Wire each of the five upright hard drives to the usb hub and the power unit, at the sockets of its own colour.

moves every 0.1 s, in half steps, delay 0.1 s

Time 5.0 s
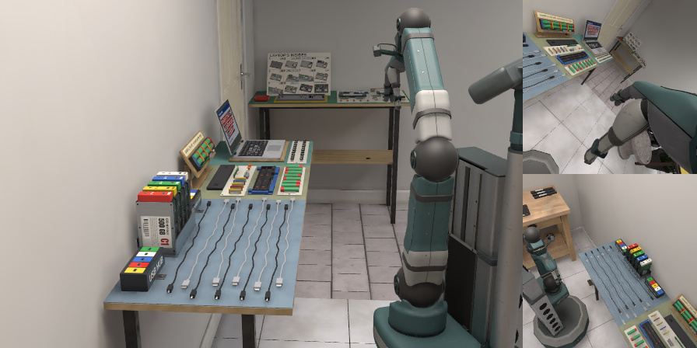C516 R585569655499600500498500600096t515488623i521606624m504606625e591586569

hold
R500496500
R500488500e500488500
R500476500e501474497
R500464500e501462497
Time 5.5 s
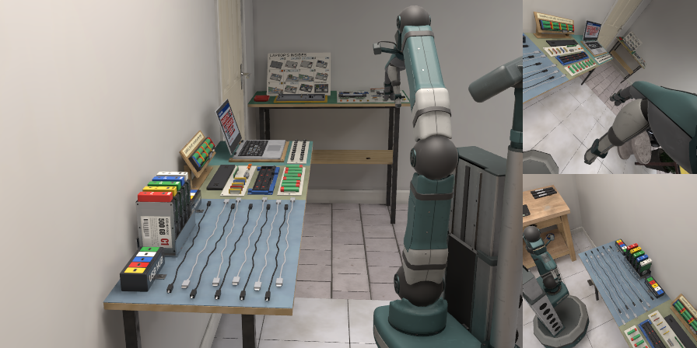C516 R585567655499600500498500600096t515488623i521606624m504606625e591585570

R500456500e499458503
R500448500e501456512
R500450500e499458510
R498458501e499460503
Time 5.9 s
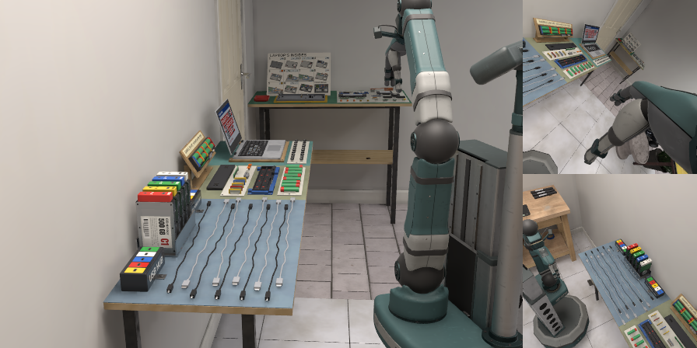C516 R585557655499600500498500600096t515488623i521606624m504606625e591576571

R500464500e501460497
R500462500e501460497
R500458500e500458500
R500458500e500458500
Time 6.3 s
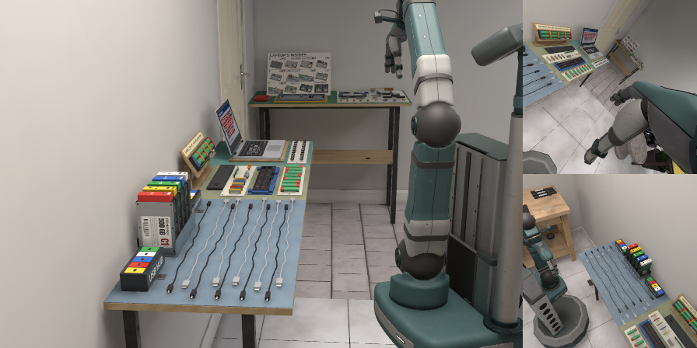C516 R585548655499600500498500600096t515488623i521606624m504606625e591567571

R500460500e500458500
R500460500e500460500
R500460500e500460500
R500462500e501460497
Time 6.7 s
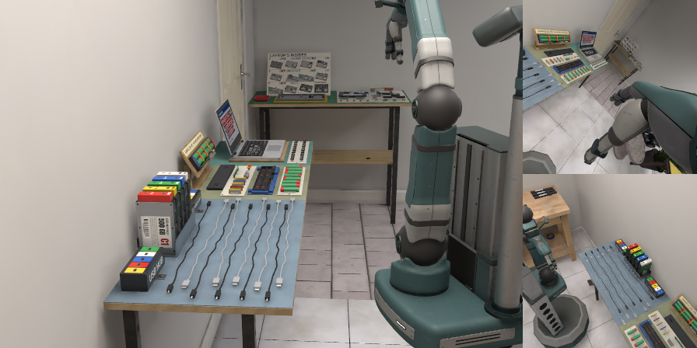C516 R585539655499600500498500600096t515488623i521606624m504606625e591558571

R500460500e500460500
R500460500e500460500
R500462500e501460497
R500466500e500460493
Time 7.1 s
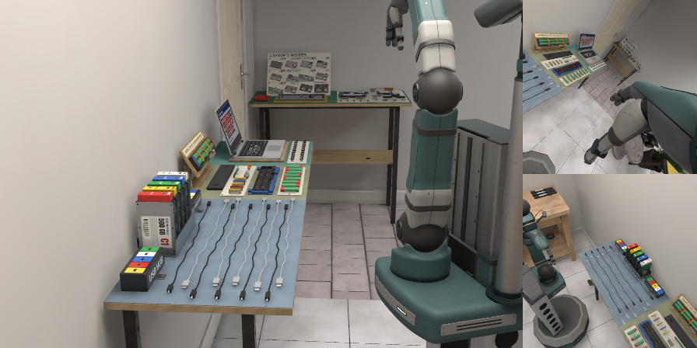C516 R585530655499600500498500600096t515488623i521606624m504606625e591550571

R500474500e499464488
Re500480493
R500496500
hold
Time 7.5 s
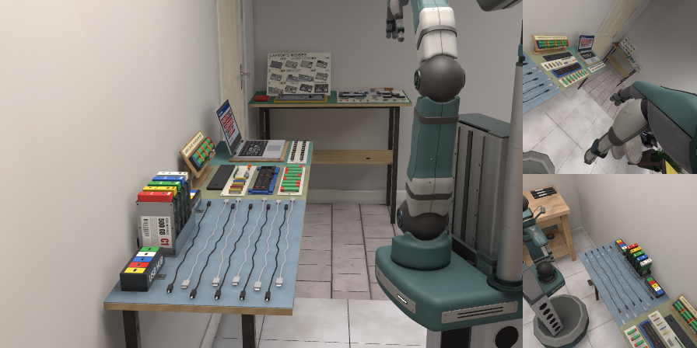C516 R585526655499600500498500600096t515488623i521606624m504606625e591543569

hold
hold
B500500501
B501500510
B503500527
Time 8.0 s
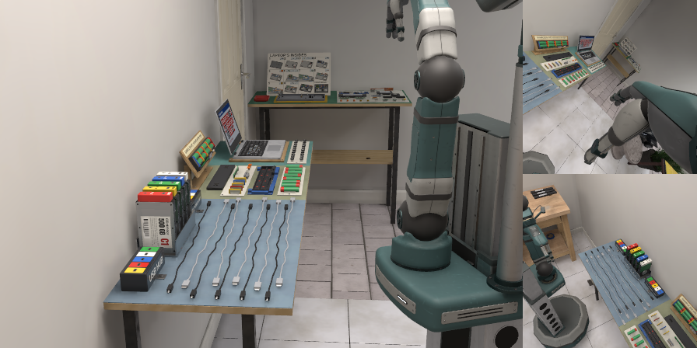C516 R585526655499600500498500600096t515488623i521606624m504606625e591543569

B504500544
R497500499 B505500556
B506500564
B506500567
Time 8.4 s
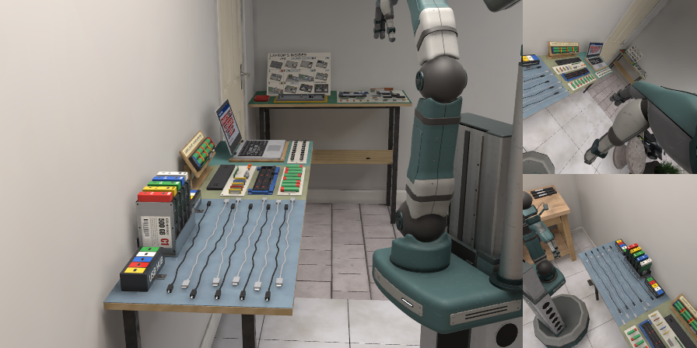C516 R576526652499600500487500599096t515488623i521606624m504606625e592543567

B506500563
B505500555
B504500543
B503500527
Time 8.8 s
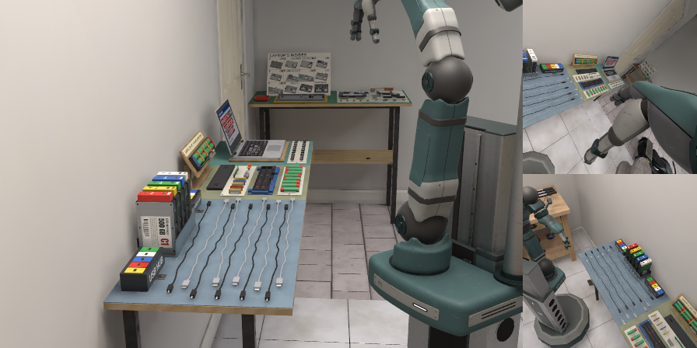C516 R563526644499600500468500595096t515488623i521606624m504606625e594543565

B500500512
R500500500 B492500510
B479500521
B465499537
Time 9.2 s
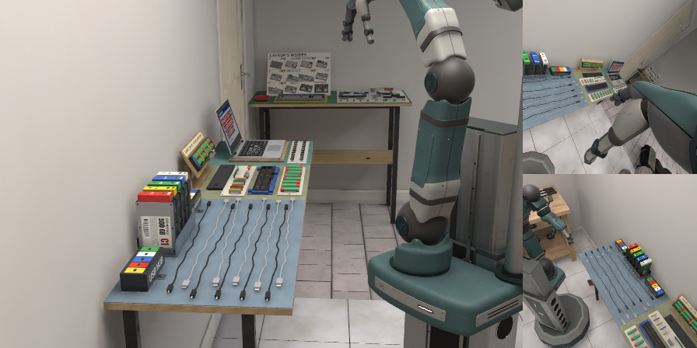C516 R559526642500600500462500593096t515488623i521606624m504606625e596543564

B454498551
B446497560
B441497565
B439496567
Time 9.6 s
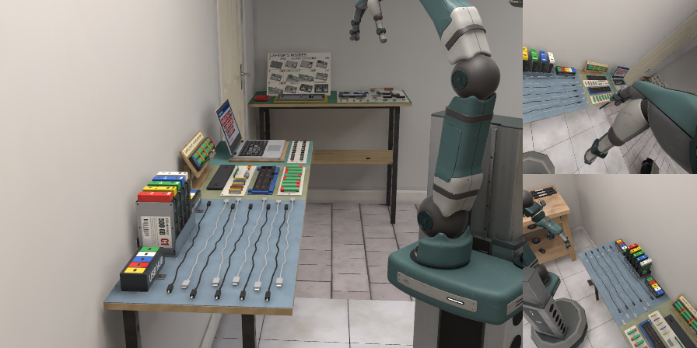C516 R567526647499600500450500586096t515488623i521606624m504606625e614543575

R498500501 B441496566
B447497559
B455498548
B466499537
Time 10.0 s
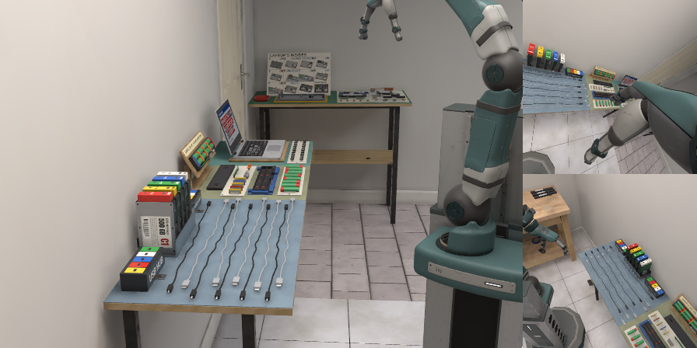C516 R576526656499600500433500575096t515488623i521606624m504606625e636543595

B479499524
hold
R498500497
hold
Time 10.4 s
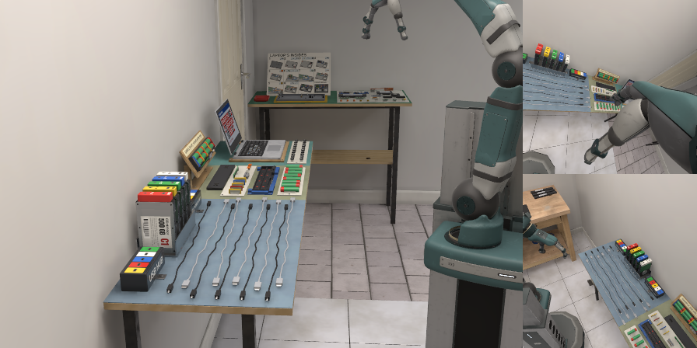C516 R579526660499600500428500569096t515488623i521606624m504606625e644543604

hold
hold
hold
hold
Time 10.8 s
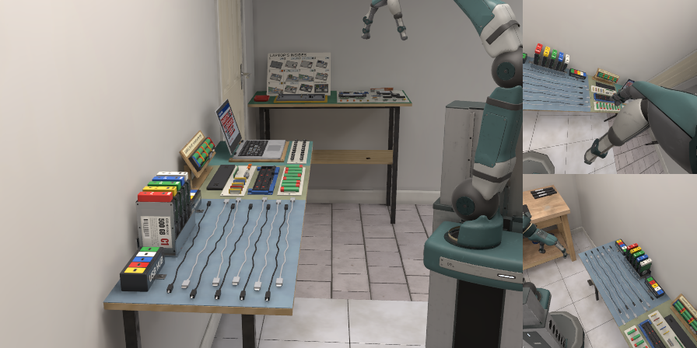C516 R579526660499600500428500569096t515488623i521606624m504606625e643543603

hold
hold
Ri499500500m500491500
Ri497500500m500470494
Ri495500500m501447474
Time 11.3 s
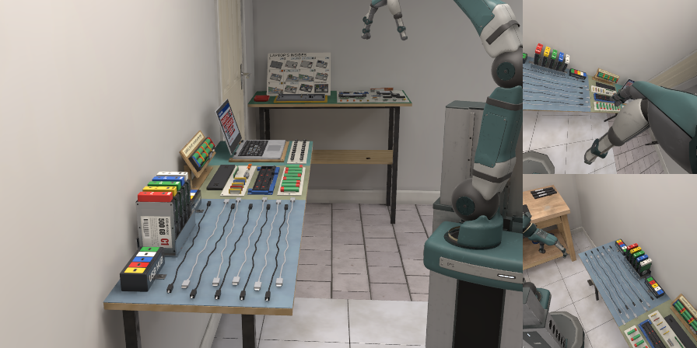C516 R579526659499600500428500569096t515488623i521606624m504601625e643543603

Ri495500500m502449453
Rm502469457
Rm501490474
hold
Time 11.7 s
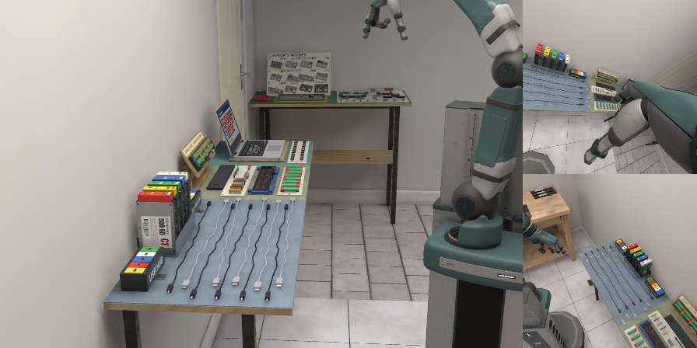C516 R579526659499600500428500569072t515488623i515605624m506545579e643543603

hold
hold
hold
R477508506498498501500t500504501i500492501
R453516512498498504500t500511501i500483498
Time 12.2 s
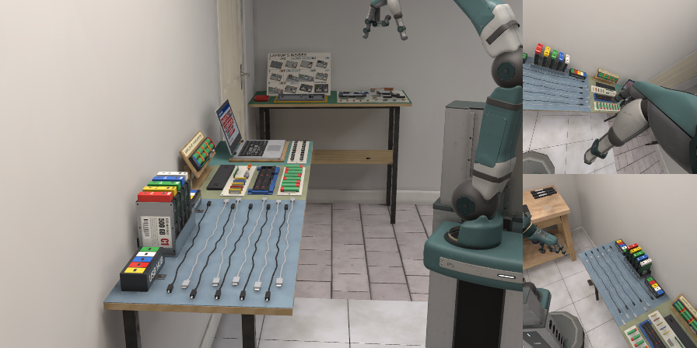C516 R578526660499600500428500569072t515488623i515605624m506544575e643543603

R430524518496496505500t500513501i500484497
R415530516494496506500t500512499i500485488
R406536510493496507500t500511493i501487485
R404538504493496507500t500512486i501489487
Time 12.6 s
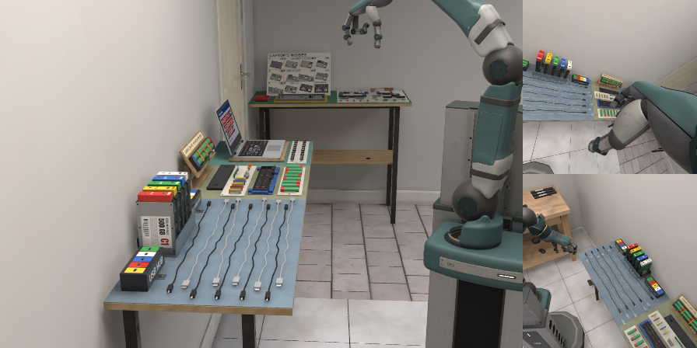C516 R562532663496600496426500567046t515503624i515583617m506544575e640542608

R404540497494494506500t500511484i501491494
R405542491494494506500t501511488i501491499
R405544487493496507500t501512494
R406544481493496507500t501510498i501495500
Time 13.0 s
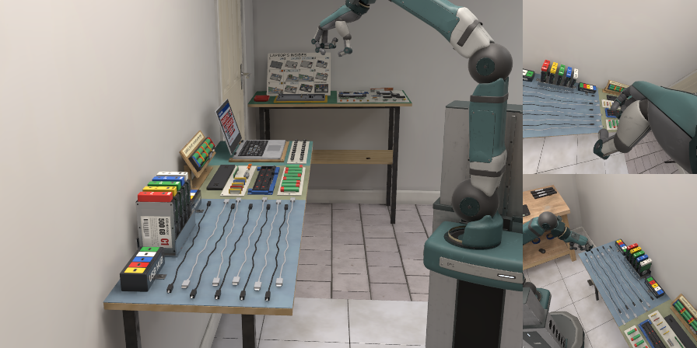C516 R542541663492599491423500564025t516517608i517570608m506544575e633541614

R411546475494496506500t501508500i500499500
R413548471493496504500t500500499i501496498m500500498
R414550466492496506500t500498500i500497500m500500499
R416550460493496507500t500501500
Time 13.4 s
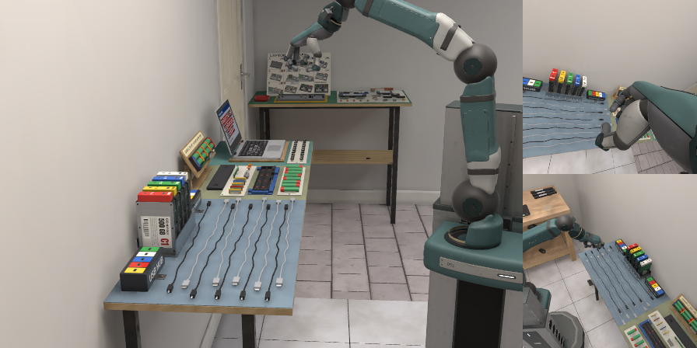C516 R522551658489598485421501562015t517525606i518566607m506544574e626541618

R419552455493494504500m500500501
R423552453493494504500t501504500
R425554449492496506500t500502499i500497499
R430556446492496506500t500507497i501492496m500500497
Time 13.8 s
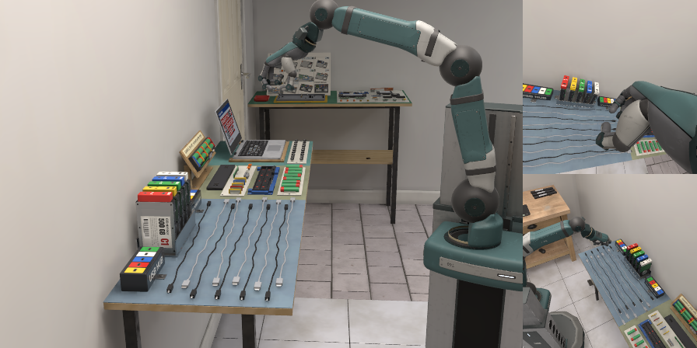C516 R505562649487597480419502559012t517527607i517565608m506543574e618542619

R434556441493496504500t500501499i500498499m501500500
R437556439492496503500t500501501i499502501m500500501
R440558436492496503500i499504502
R444558434492496503500
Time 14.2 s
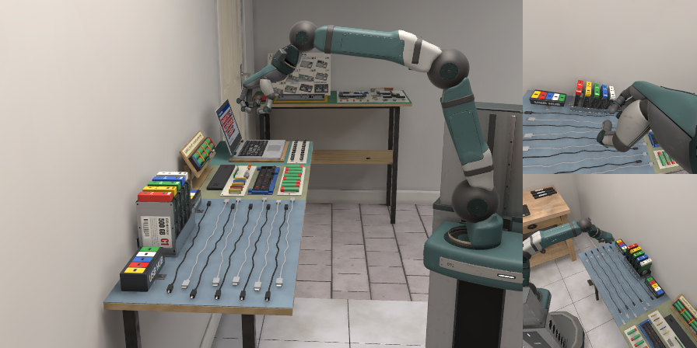C516 R491575636486595474417503556008t517530606i518563607m506543574e610544620

R449558431492496503500i500501500
R452558429492496503500
R455560426492496503500
R459560424492496503500
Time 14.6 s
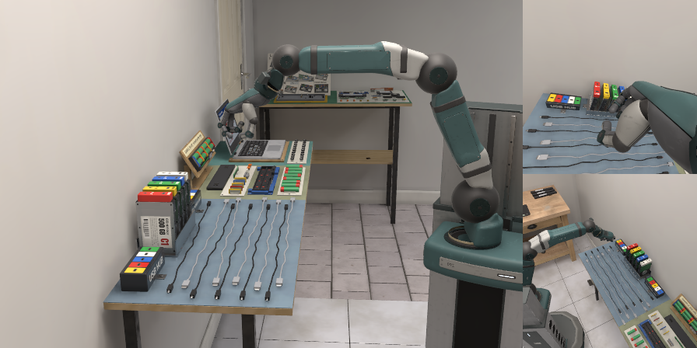C516 R480587621485594468415505553009t517530607i518564608m506543574e603546618

R464560425492496503500
R469560425492496503500
R473556427492496503500
R478548435494496502500
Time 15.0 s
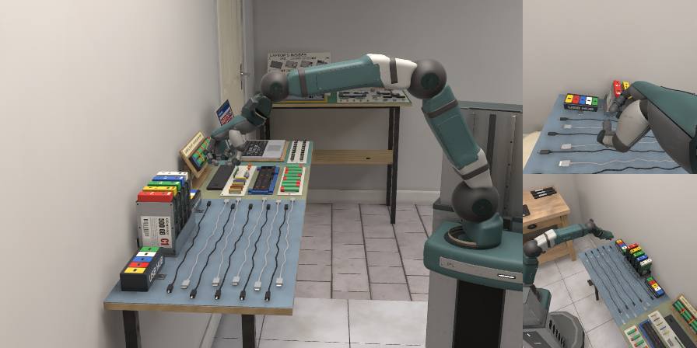C516 R472601605485591462413507549009t517530607i518564608m506543574e596549615

R488534453496498501500
R494522470
R498512482498498501500
R497508488
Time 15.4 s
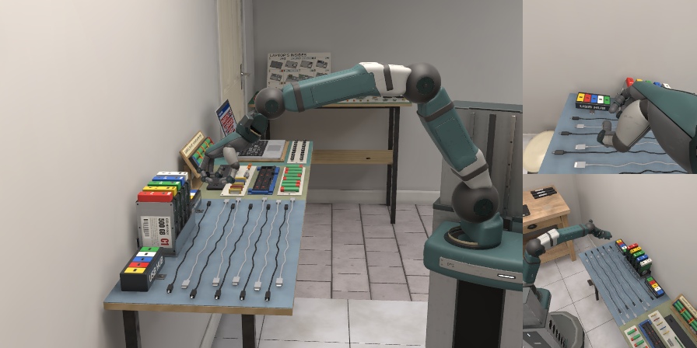C516 R469608596486590459412508548009t517530607i518564608m506543574e592551613

hold
hold
hold
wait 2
R487504494502498499500t500505500i500495500
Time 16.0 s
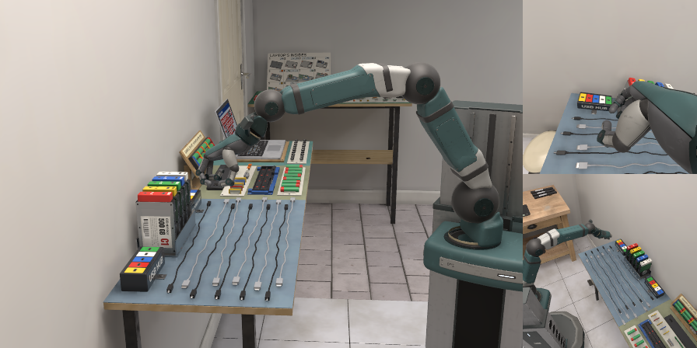C516 R469608595486590459412508547009t517530607i518564608m506543574e592551612

R469510487503494501500
R443520476507488500500
R424526466510482501500i501495500
R417544462514478500500i500495500
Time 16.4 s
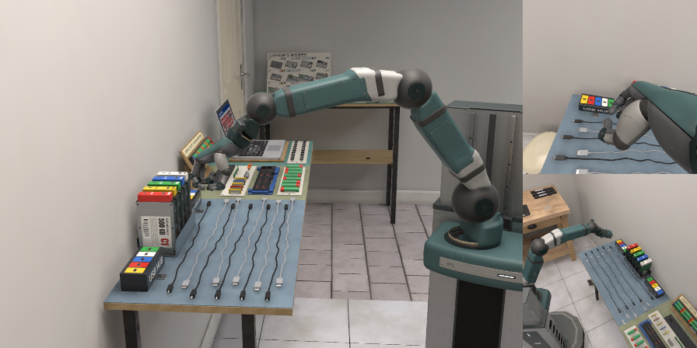C516 R463610593488591461410507543003t517534607i518560608m506543574e584555611

R421562464516476502500t500498500i500495500
R437580470516476502500t500496500i500495500
R454592478516476502500i501495500
R470600484516478502500t501504498i501497498m500500499
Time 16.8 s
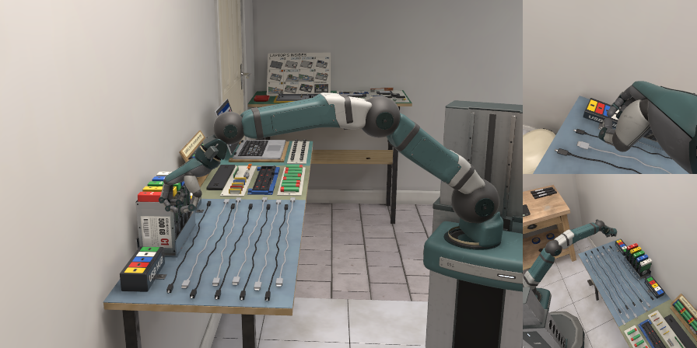C516 R446624586495595470404503527001t517533607i519555608m506543574e566572607

R482600491514480503500t500505500i500497500m500501500
R488586493511484502500i500499500m500501500
R492566496508490502500t500504500m500500501
R495544496506494501500t500504500
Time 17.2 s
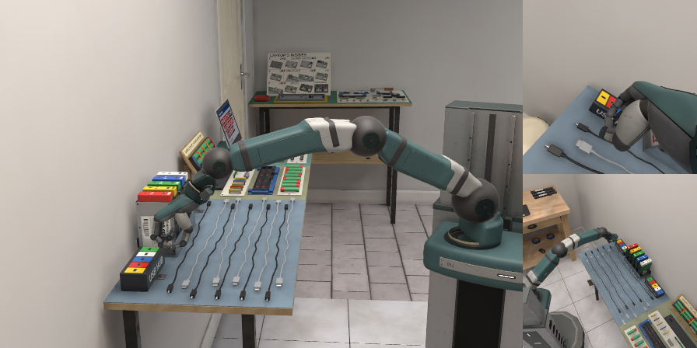C516 R442644583498598480401500513000t517536606i519552608m506544574e559582605

R499524498t500504500
R500510500t500504500
R500506500500500500500t500502498i500497498m500500499
Rm500500497
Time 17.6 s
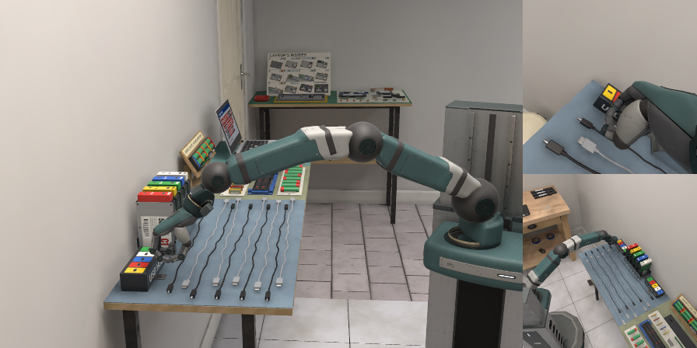C516 R441651583498598482400499510000t517540607i519552608m506543575e558585605

hold
Rt501502499m500500497
Rm500500497
Rm500500497
